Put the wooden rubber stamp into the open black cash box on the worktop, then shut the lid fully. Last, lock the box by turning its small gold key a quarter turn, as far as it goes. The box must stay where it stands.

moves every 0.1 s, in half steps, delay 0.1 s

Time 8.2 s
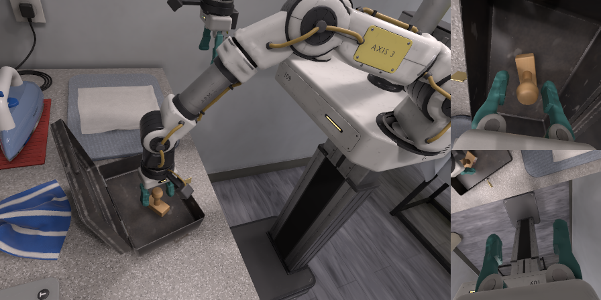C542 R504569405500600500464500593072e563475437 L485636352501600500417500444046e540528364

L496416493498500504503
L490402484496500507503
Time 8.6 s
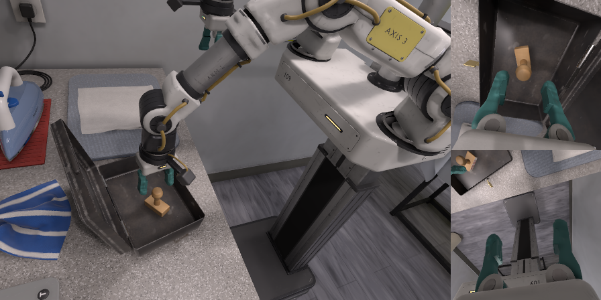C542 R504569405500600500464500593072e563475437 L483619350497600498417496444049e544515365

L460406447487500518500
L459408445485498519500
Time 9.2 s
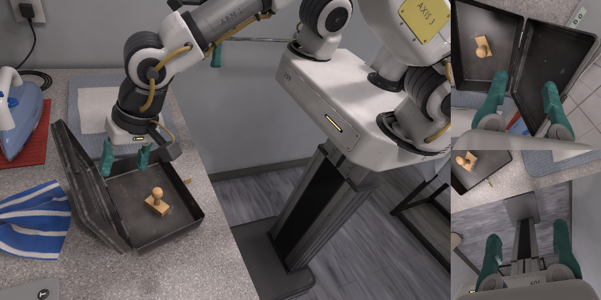C542 R504569405500600500464500593072e563475437 L469592333477596484421472446049e548507362

L440512452493500513500
L454544466496500507500
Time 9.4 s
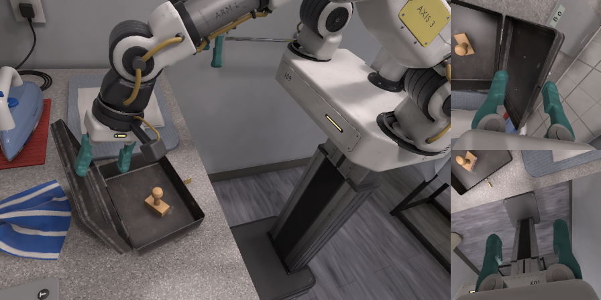C542 R504569405500600500464500593072e563475437 L463590327471594480422465448049e545512360

L472562480
L486562491498500504500
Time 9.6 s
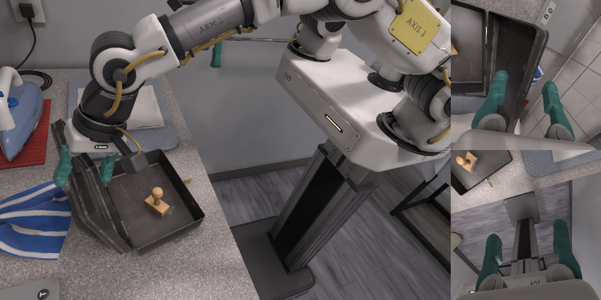C542 R504569405500600500464500593072e563475437 L458595324470593479423464448049e543519357

L497550497
L503536500
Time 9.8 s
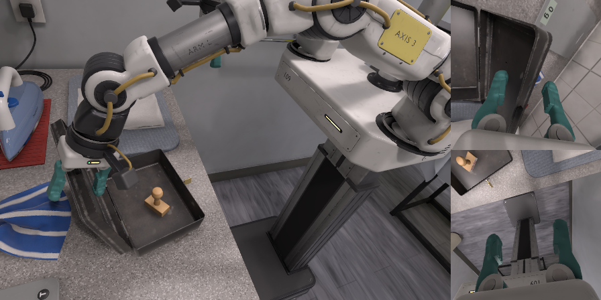C542 R504569405500600500464500593072e563475437 L457602323470593479423463448049e541523357

L503518500
hold
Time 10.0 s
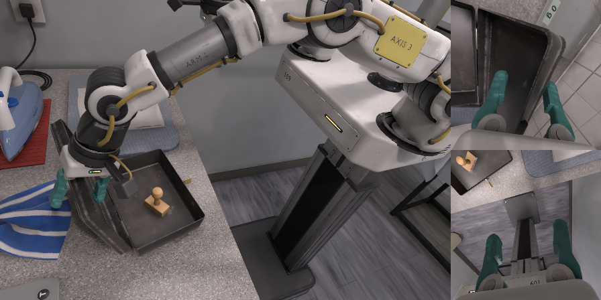C542 R504569405500600500464500593072e563475437 L457605323469593479423463448049e541524357

hold
hold
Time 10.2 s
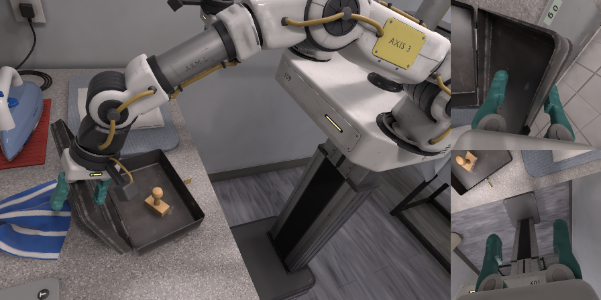C542 R504569405500600500464500593072e563475437 L457605323469593479423462448049e541525356

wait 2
Le498508510
L503500500e495514515
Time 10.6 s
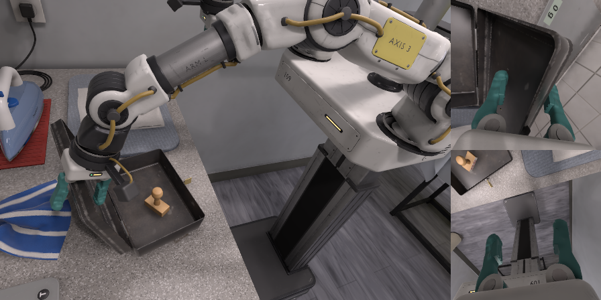C542 R504569405500600500464500593072e563475437 L457605323469593479423462448049e541525357

L503500503e497516523
L507496504e500506520
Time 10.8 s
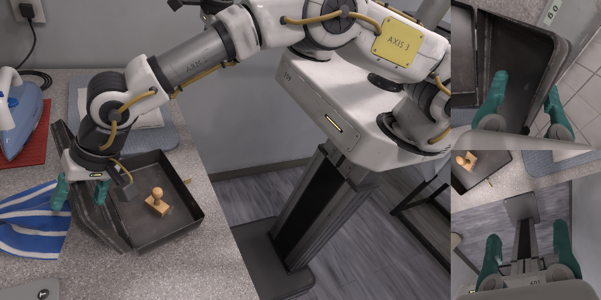C542 R504569405500600500464500593072e563475437 L457605322469593479423462448049e541526359

L515490510
L524484513
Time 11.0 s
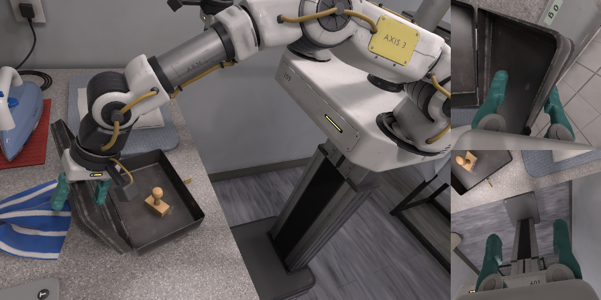C542 R504569405500600500464500593072e563475437 L457605323469593479423462448049e541525361

L531480518
L536478523
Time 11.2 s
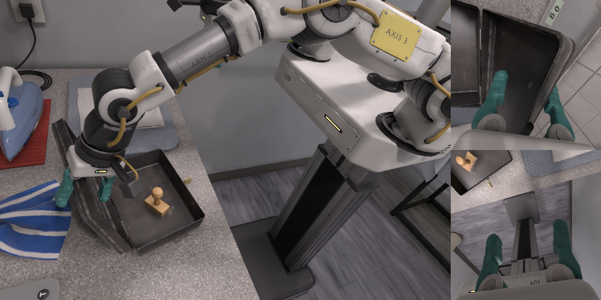C542 R504569405500600500464500593072e563475437 L459603325469593479423462448049e542521364

L542478526
L549478531
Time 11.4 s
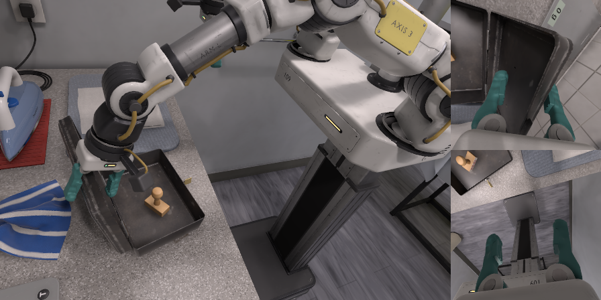C542 R504569405500600500464500593072e563475437 L463601327469593479423462448049e545515366

L553480535
L553484541
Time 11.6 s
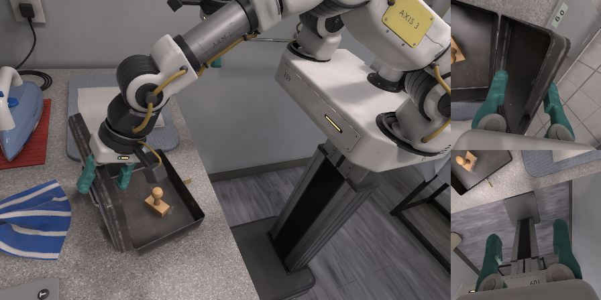C542 R504569405500600500464500593072e563475437 L468599330468592479424462448049e548510369

L551490548
L544498555499500501500
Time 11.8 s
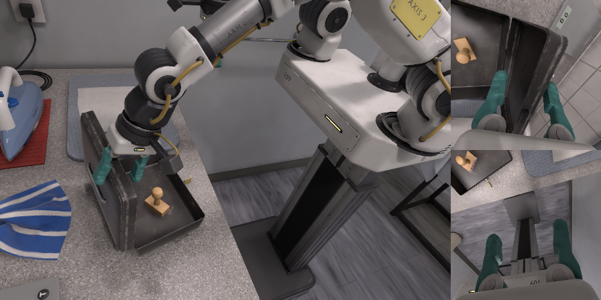C542 R504569405500600500464500593072e563475437 L473598335468592479424462448049e551506373

L537504559497500503500
L533514557494500506500
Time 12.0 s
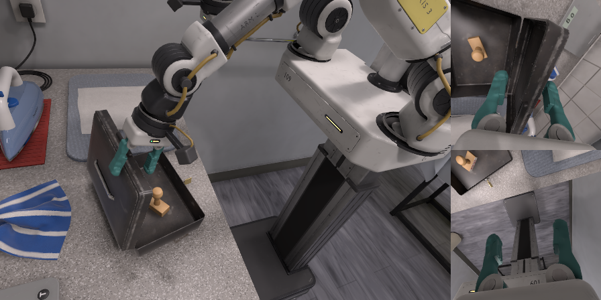C542 R504569405500600500464500593072e563475437 L477598340467592478424461448049e554503377

L531522556491500511500
L534528547488500517500
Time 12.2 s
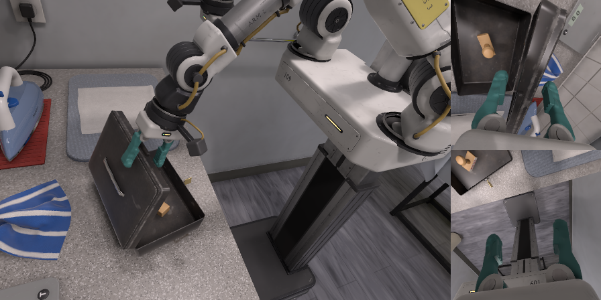C542 R504569405500600500464500593072e563475437 L480600346465591476425458449049e556503382

L539534540485500522500
L542542535482500525500
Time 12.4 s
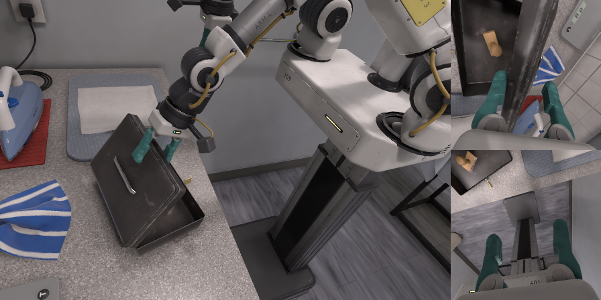C542 R504569405500600500464500593072e563475437 L484603351459587472428451451049e558504388

L542546529481500526500
L538550525481500526500
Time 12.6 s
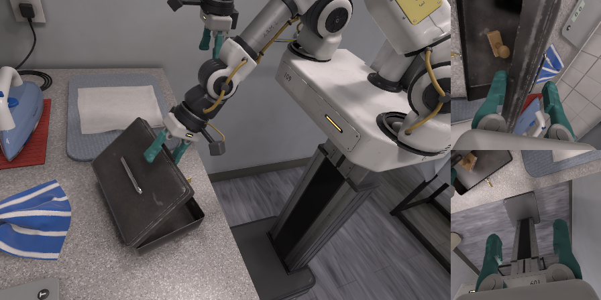C542 R504569405500600500464500593072e563475437 L488608354451581467433441455049e560508395

L535552522482500525500
L529548516487500521500
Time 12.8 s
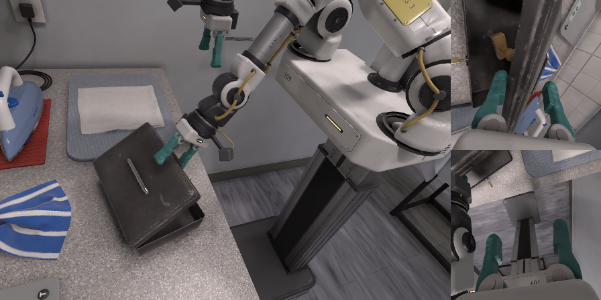C542 R504569405500600500464500593072e563475437 L491613357444574462439433459049e563515403

L524546510490500515500
L518540507494500508500
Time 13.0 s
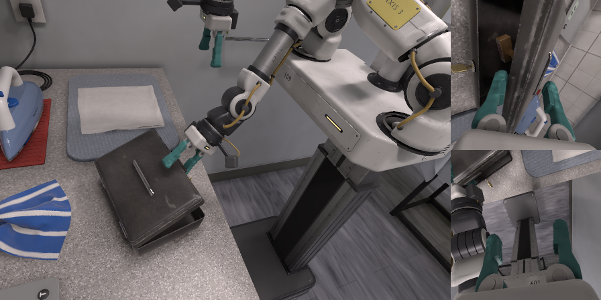C542 R504569405500600500464500593072e562475437 L494618359439568459443427462049e564521408

L517534509497500506500
L515528507
